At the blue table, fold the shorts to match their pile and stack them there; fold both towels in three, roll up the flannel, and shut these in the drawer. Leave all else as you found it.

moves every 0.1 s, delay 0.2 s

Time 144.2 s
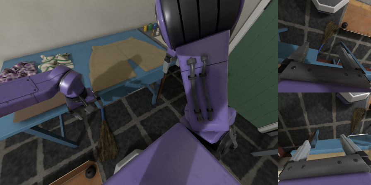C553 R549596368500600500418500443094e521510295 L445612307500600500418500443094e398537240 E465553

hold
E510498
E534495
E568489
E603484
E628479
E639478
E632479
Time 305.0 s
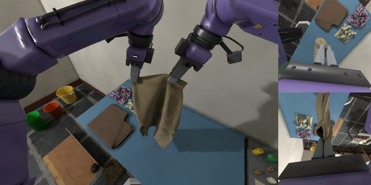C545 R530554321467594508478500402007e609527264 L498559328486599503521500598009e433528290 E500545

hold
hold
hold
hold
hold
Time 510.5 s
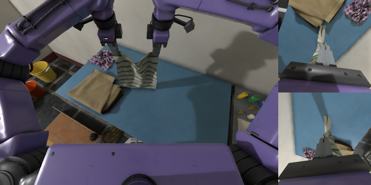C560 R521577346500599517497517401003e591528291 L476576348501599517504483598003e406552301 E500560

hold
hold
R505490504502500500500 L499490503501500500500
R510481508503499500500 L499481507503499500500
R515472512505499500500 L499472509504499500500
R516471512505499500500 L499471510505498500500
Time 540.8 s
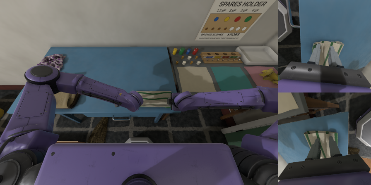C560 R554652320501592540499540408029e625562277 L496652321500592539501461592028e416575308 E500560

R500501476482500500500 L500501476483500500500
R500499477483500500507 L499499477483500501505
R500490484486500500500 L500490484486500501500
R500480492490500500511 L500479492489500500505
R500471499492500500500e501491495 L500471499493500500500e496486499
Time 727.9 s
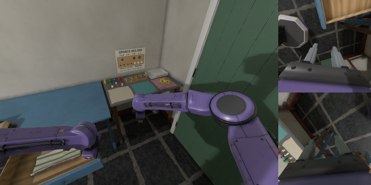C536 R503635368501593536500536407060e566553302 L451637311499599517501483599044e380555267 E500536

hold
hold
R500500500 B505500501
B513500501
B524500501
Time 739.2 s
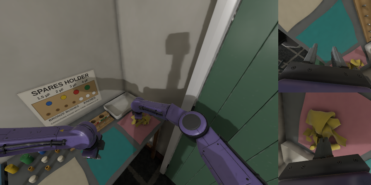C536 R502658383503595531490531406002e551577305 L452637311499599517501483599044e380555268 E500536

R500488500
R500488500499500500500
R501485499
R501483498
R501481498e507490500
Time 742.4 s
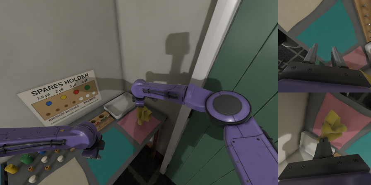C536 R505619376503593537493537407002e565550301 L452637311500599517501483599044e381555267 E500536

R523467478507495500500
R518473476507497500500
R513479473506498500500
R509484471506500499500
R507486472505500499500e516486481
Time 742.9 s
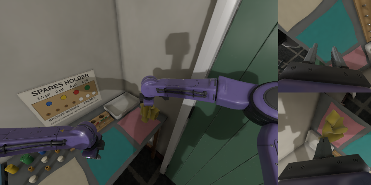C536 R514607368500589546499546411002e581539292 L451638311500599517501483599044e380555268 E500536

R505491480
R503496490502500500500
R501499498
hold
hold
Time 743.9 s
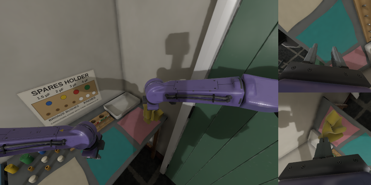C536 R517600357500585553500553415002e587533285 L452637311499599517501483599044e380555267 E500536

hold
B496500504
B486500513
B472499525
L498499496 B458499532
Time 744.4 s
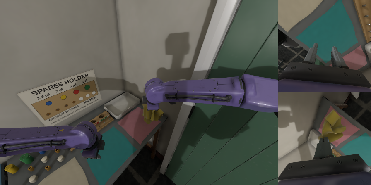C536 R517600357500585553500553415002e587533285 L451637311499599517501483599044e380555267 E500536

B447499537
R500497495 B438499545
R501499498 B433498554
R500500500 B431498558
B432498560
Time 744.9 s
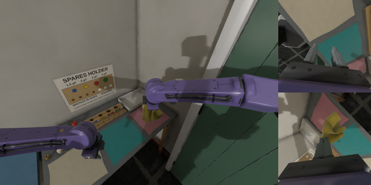C536 R518600357500585553500553415002e586532283 L452637311500599517501483599044e380555262 E500536

B436498557
L500499500 B442499553
B452500544
L501500502 B464500533
B477501524
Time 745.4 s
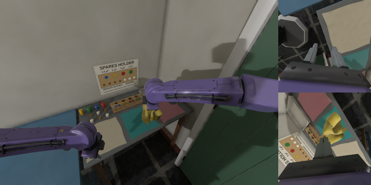C536 R517599357500584554500554416002e587533286 L452637311500599517501483599044e381555268 E500536

R501502504 B489501511
R502502503 L502502504 B492501497
L502501503 B486501486
B473502473
R502497495 B460502462
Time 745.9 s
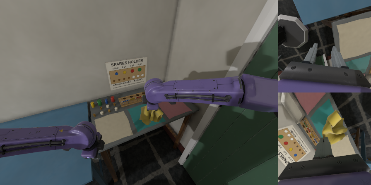C536 R517600357500584554500554416002e587532285 L451637311500599517501483599044e380555267 E500536

L501497494 B450503452
L501498496 B441504445
R501499499 B435505436
B430505433
B427505431
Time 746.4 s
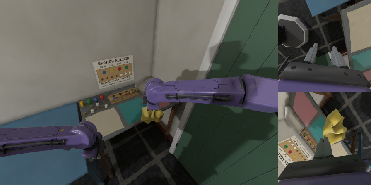C536 R518600357500584553500553416002e587532285 L452637311499599517501483599044e380555268 E500536

L500499499 B426505430
B427505429
L500500500 B431505432
B435505437
B442504444
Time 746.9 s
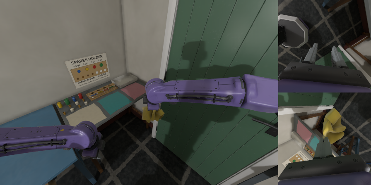C536 R518600357500584554500554416002e587533285 L452637311499599517501483599044e380555268 E500536

B450503453
L498500500 B461502464
R498501502 L498501501 B471502473
B483501485
R497502503 B493501496
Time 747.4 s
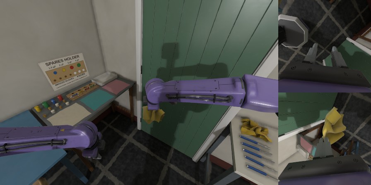C536 R518599357500584554500554416002e587533286 L452637311499599517501483599044e380555269 E500536

L499501502 B496501507
R498501502 B493501515
B486501526
L499498496 B481500539
R499497497 B475500551
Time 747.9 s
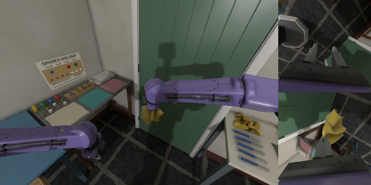C536 R517600356500585553500553415002e587532284 L452637310499599516501484599044e380555266 E500536

R498499498 B471499562
B467499571
L499500500 B464498581
R499499499 B460497587
B457496593
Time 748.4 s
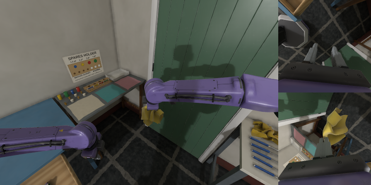C536 R517600357500585553500553415002e587532285 L451637310499599517501483599044e380555267 E500536

B455496595
R500499499500499500500 B454495596
B454495596
R501500500 L501500499 B454495595
B455495591
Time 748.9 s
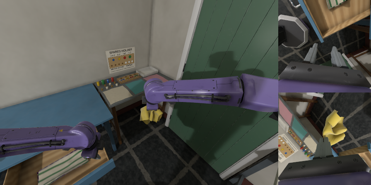C536 R517600357500585553500553415002e587532285 L451637311500599517501483599044e380555267 E500536

B455495588
B458495583
B460496576
R502500500 B464496569
L502500502 B468497560
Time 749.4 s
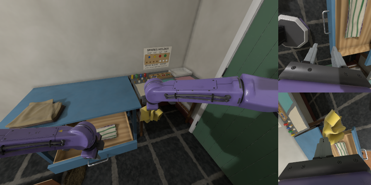C536 R517600357500585553500553415002e587532285 L451637311500599517501483599044e380555267 E500536

B472497552
B477498541
R502501501 B482498533
B488498523
B493498514
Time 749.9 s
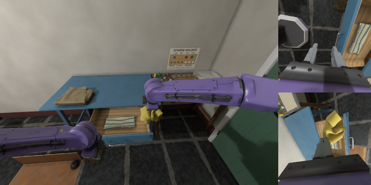C536 R517600357500585553500553415002e586532285 L451637311500599517501483599044e380555265 E500536

R502501501 L502500502 B499498505
B508498501
B520498501
B532499504
R500502504499501500500 L500502503 B542499509
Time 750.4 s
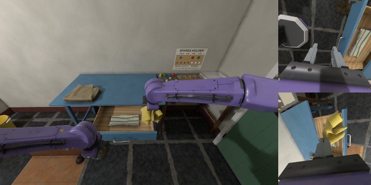C536 R517599357500584553500553416002e587533286 L452637311500599517501483599044e381555268 E500536

B551500510
B560500508
B566500508
B571501507
R501501502 B573501507
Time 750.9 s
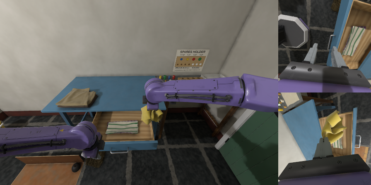C536 R517599357500585553500553415002e587532286 L452637311500599517501483599044e381555268 E500536

B574501507
B573501504
B570501504
B565502503
B558502503
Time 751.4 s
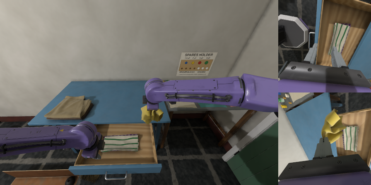C536 R517600357500585553500553415002e587532285 L452637311500599517501483599044e380555267 E500536

B550502502
B540501499
B530501498
B518501498
hold
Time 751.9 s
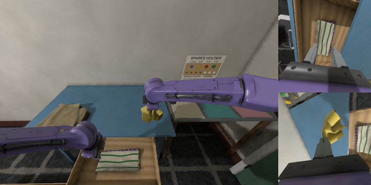C536 R517600357500585553500553415002e587532284 L452637310500599516501484599044e381555267 E500536

hold
hold
hold
hold
hold
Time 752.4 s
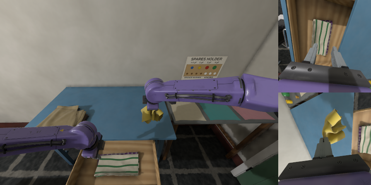C536 R517599357500585553500553415002e587532286 L452637311499599517501483599044e380555268 E500536

hold
hold
B500500500
hold
E500512
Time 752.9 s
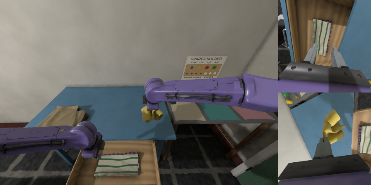C536 R517600357500585553500553415002e587532285 L452637311499599517501483599044e380555268 E500536

E500536
E500563
E500576
E500566
hold
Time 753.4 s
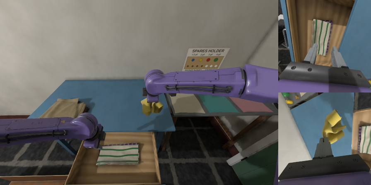C542 R518598358500585553499553415002e587530286 L452635312500599517501483599044e380553269 E500542

hold
hold
hold
hold
hold
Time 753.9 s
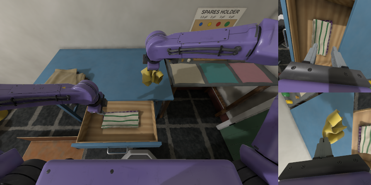C555 R518593361500585553499553415002e587526289 L452631315500599517501483599044e380548272 E500555

hold
hold
hold
hold
hold
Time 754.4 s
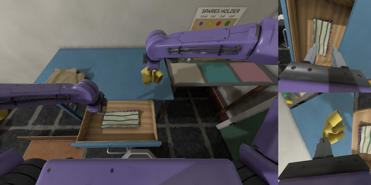C555 R518593361500585553499553415002e587526289 L452631315500599517501483599044e380548272 E500555

hold
hold
hold
hold
hold
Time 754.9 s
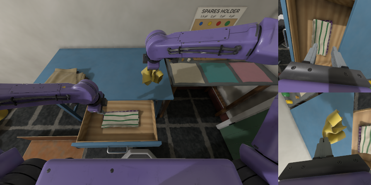C555 R518593361500585553499553415002e587526289 L452631315500599517501483599044e380548272 E500555

hold
hold
hold
hold
hold
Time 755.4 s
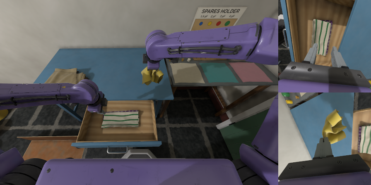C555 R518593361500585553499553415002e587526289 L452631315500599517501483599044e380548272 E500555

hold
hold
hold
hold
hold
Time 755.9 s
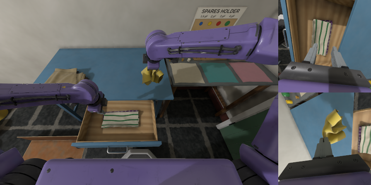C555 R518593361500585553499553415002e587526289 L452631315500599517501483599044e380548272 E500555

hold
hold
hold
hold
B508500500
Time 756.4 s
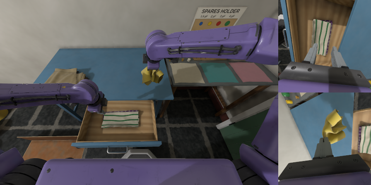C555 R518593361500585553499553415002e587526289 L452631315500599517501483599044e380548272 E500555

B522500500
B535500500
B535500499
B524500498
hold
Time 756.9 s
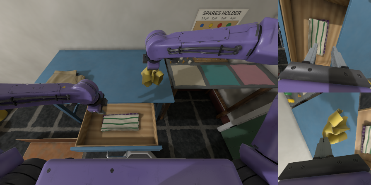C555 R518593361500585553499553415002e587526288 L452630316500598517501483598044e380548271 E500555

hold
hold
hold
hold
hold
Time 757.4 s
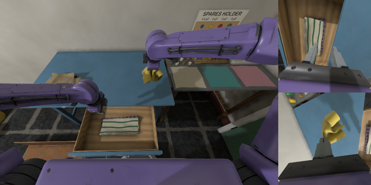C555 R518592361500584554499554416002e587526291 L452630316500598517501483598044e380549274 E500555

hold
hold
hold
hold
hold
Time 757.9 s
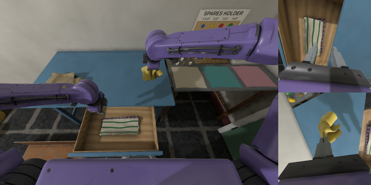C555 R518593361500585553499553415002e587526289 L452631315500599517501483599044e380548273 E500555

hold
hold
L505496508499501494500
L510493517498501488497
L513491526497501483500
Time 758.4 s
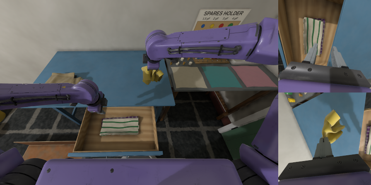C555 R518593361500585553499553415002e587526289 L452631315500599517501483599044e380548272 E500555

L514490528497502481500
L514489528497502481500
L514488528497502481500
L514488528497502481500
L515489528497502481500
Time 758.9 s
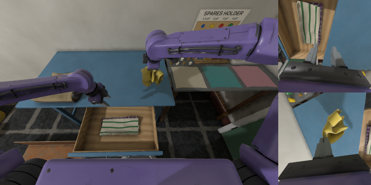C555 R518593361500585553499553415002e587526288 L458627325524596512500488599041e379552271 E500555

L520490528497501481497
L525490528497501481500
L529491527497500481500
L531491527497501482500
L531491527497500482500e513515523
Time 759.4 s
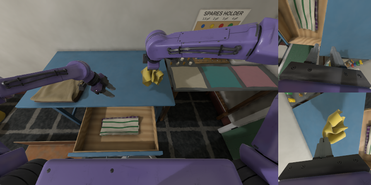C555 R518593361501585553499553415002e587526289 L466622337549587506500493600038e380555275 E500555

L531490528497501481500
L531491528496500481497
L529491526497500482497
L521494518498500487500
hold
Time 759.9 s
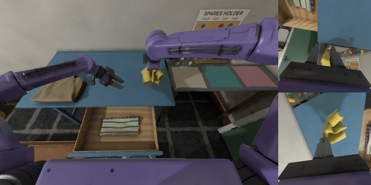C555 R518593361500585553499553415002e587526289 L479618349571570501500499600035e386561285 E500555

hold
hold
L500499499
hold
hold
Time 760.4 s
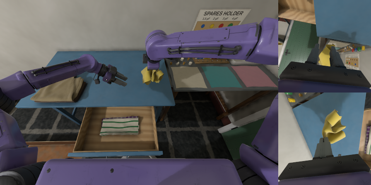C555 R518593361500585553499553415002e587526289 L483617353577564500500500600035e389564289 E500555

hold
hold
hold
hold
hold
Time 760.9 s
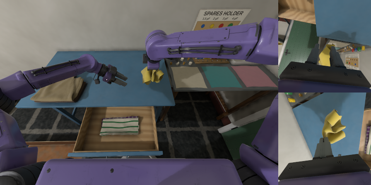C555 R518593361500585553499553415002e587526289 L483617353577564500500500600035e389564289 E500555

hold
hold
L500500500
hold
hold
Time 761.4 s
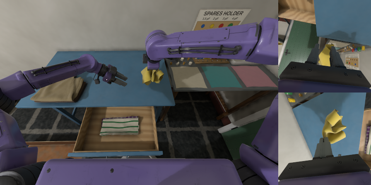C555 R518593361500585553499553415002e587526289 L483617353577564500500500600035e389564289 E500555

hold
hold
hold
hold
hold
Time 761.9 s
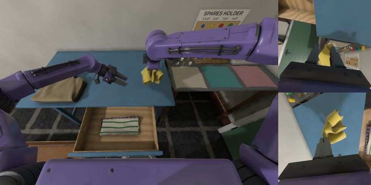C555 R518593361500585553499553415002e587526289 L483617353577564500500500600035e389564289 E500555

hold
hold
hold
hold
hold
